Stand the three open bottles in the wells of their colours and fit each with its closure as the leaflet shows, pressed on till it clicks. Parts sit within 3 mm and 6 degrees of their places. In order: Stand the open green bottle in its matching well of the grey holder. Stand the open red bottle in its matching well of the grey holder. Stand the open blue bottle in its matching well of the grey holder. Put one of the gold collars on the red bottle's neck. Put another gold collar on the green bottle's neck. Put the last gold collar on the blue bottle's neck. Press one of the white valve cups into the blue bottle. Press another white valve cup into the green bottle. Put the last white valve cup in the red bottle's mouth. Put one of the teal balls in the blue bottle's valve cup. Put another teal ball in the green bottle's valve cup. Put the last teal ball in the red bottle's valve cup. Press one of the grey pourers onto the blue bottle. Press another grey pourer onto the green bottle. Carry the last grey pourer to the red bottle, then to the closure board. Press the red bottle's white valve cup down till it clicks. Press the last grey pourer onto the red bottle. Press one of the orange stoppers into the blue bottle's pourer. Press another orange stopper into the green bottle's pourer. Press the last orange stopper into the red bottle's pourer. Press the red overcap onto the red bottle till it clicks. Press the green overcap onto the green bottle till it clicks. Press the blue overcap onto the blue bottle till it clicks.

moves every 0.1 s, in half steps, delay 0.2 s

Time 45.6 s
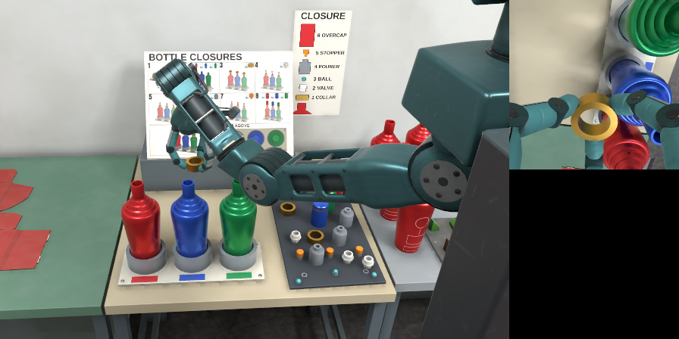C533 R464647485500600500472500404034t500476652i521512652m477513651e508621437

R415492439499490502500
R429502443499490502500
R442508454
R466506476500496500500
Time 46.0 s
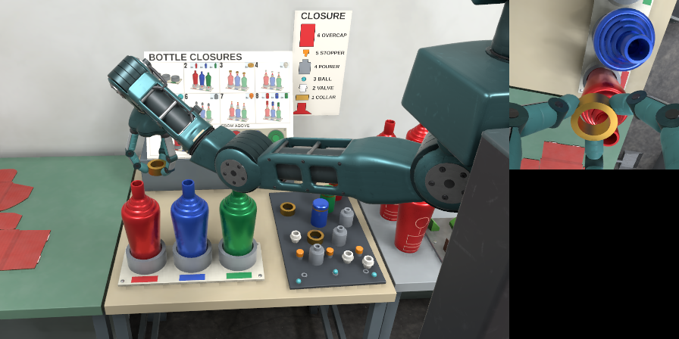C533 R447645472500600500480500402034t500476652i521512652m477513651e500609429

hold
hold
R502500501
hold
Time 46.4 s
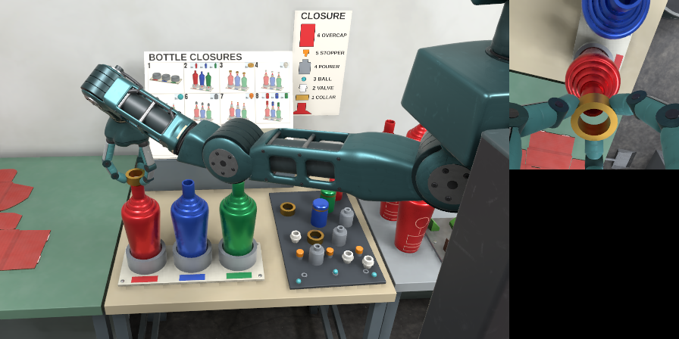C533 R442646469501600500482500402034t500476652i521512652m477513651e498605427

R500502500i458477465
R499510502501500503500
R499520502i457477465
R499524502
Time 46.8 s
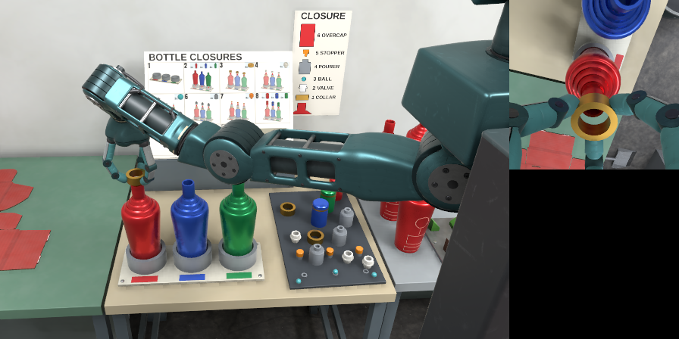C533 R442646469500600500482500402034t500476652i521512652m477513651e498606426

R500524500
R500514500i457477465
R500504500i457477465
Ri457477465
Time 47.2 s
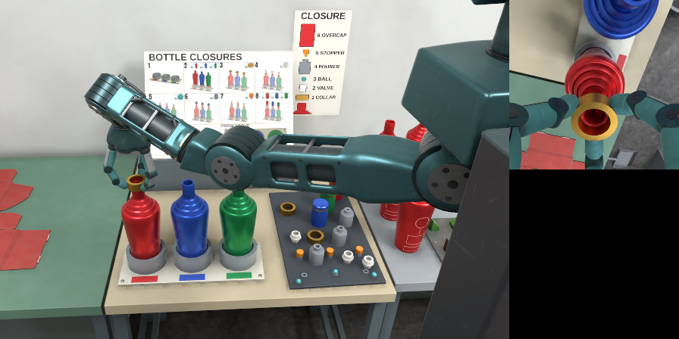C533 R442651469499600500481500402034t500476652i521512652m477513651e498608426

Ri457477465
Ri457477465
Ri457477465
R500508500i457477465
R500520500i457477465
R500528500i457477465
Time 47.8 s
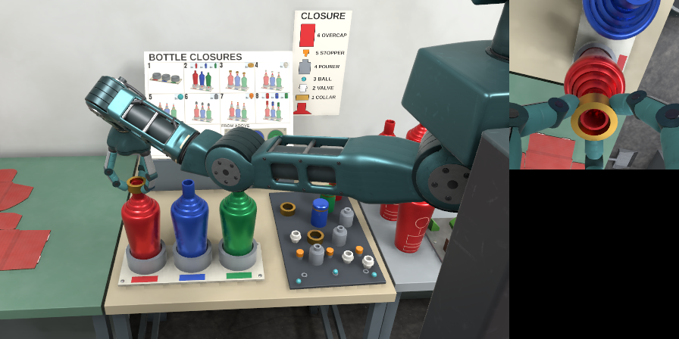C533 R442651469499600500482500402034t500476652i521512652m477513651e499609426

R500526500i457477465m542477466
R500518500t500519491i475487486m525486487
R500510500t500499500i499500500m501500500
Ri501500500m499500500
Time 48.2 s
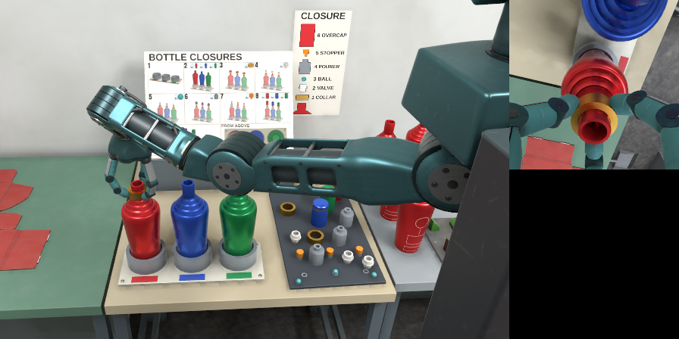C533 R442657469499600500481500402034t500476652i521512652m477513651e499611426

R502502501t500499500i501501500m499501500
Rt500499500i501501500m499501500
R500500500t500498500i501501500m499501500
R500486500t500494500i506503500m495503500
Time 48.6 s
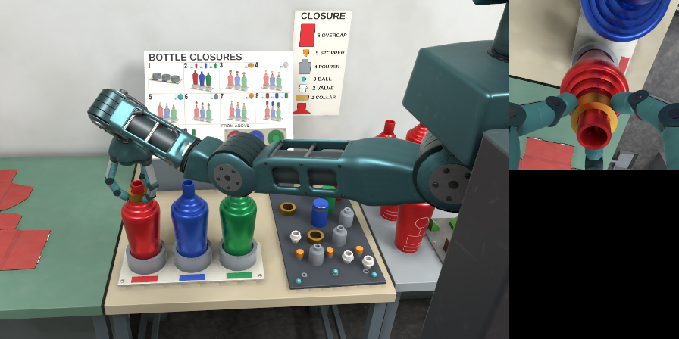C533 R442657469499600500482500402040t500473652i524514652m475515652e499611426

R500468500t500494500
R500452500m497502500
R500444500
R508452507
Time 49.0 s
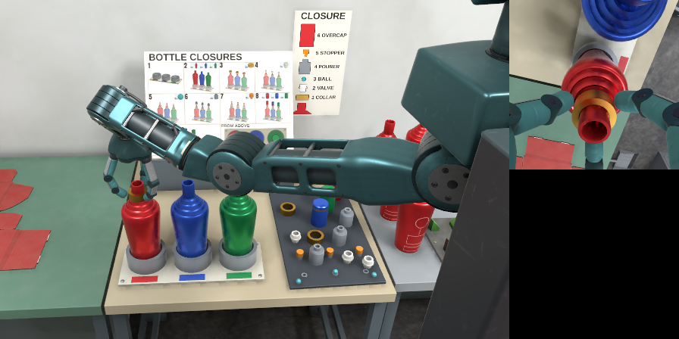C533 R442651469499600500481500402051t500467652i529517652m470517652e499609426

R521466518500502500500
R541484535498504499500
R559498555498504499500
R573508564500504500500
